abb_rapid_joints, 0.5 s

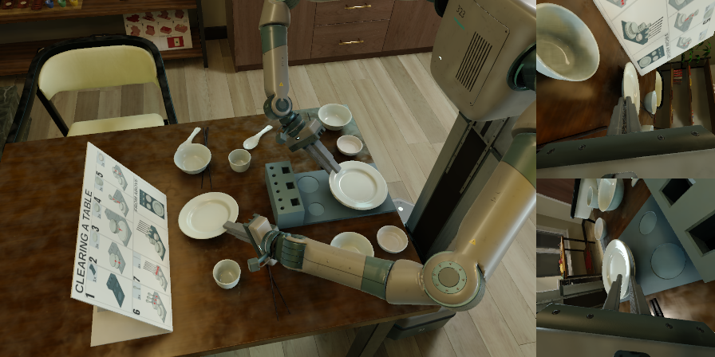R joints 80 30 -129 99 -35 42 -21, 379 -52 55, -55 56 -62, 43 -44 -79, 17. L joints 52 35 -83 78 109 -11 39, 730 70 47, 50 -72 -48, 27 -39 88, 4. Torso joints 797. Base. Camera 809 712 1039, -18 -61 -77, -97 26 2
T_ROB_R: MoveAbsJ [80.2,30.3,-129.1,99.5,-35.2,41.7,-21.5], vmax, fine, tool0;
T_ROB_R: g_MoveTo 16.8;
T_ROB_L: MoveAbsJ [52.0,35.2,-83.1,78.0,108.6,-11.2,39.2], vmax, fine, tool0;
T_ROB_L: g_MoveTo 3.5;
Set_torso [796.7];
Set_base [0.0,0.0,0.0];

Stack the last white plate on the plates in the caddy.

T_ROB_R: MoveAbsJ [91.5,24.9,-138.0,110.9,-56.5,28.3,4.8], vmax, fine, tool0;
T_ROB_R: g_MoveTo 23.9;
T_ROB_L: MoveAbsJ [47.4,40.2,-69.5,86.5,119.3,-33.0,19.5], vmax, fine, tool0;
T_ROB_L: g_MoveTo 0.0;
Set_base [0.1,0.1,0.0];
